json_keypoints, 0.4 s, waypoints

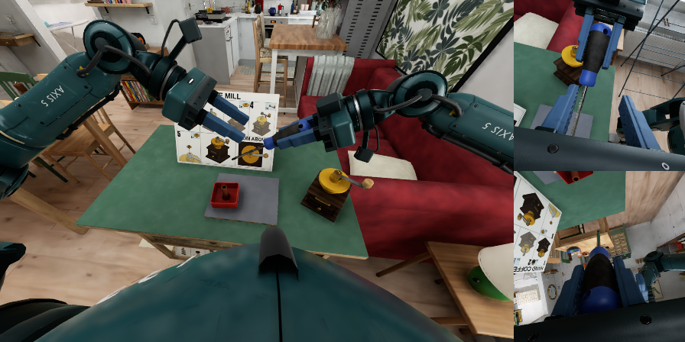R 404 -26 1176, 7 87 -49, -99 10 3, 33. L 389 64 1206, -1 -82 -57, -100 1 0, 50. Base. Head 5 48. Camera 108 7 1395, 67 6 -74, 9 -100 0
{"right": {"points": [395.6, -130.2, 1234.5, 430.5, -28.6, 1174.9, 377.9, -23.4, 1176.4]}, "left": {"points": [390.4, 163.1, 1274.3, 354.6, 64.6, 1206.3, 424.2, 64.0, 1206.1]}, "base": [0.0, 0.0, 0.000], "head": [0.086, 0.839]}

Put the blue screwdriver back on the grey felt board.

{"right": {"points": [393.0, -119.9, 1222.2, 408.1, -11.7, 1171.7, 388.1, -10.7, 1171.7]}, "left": {"points": [390.5, 162.5, 1274.4, 354.8, 64.1, 1206.2, 424.4, 63.6, 1206.0]}}
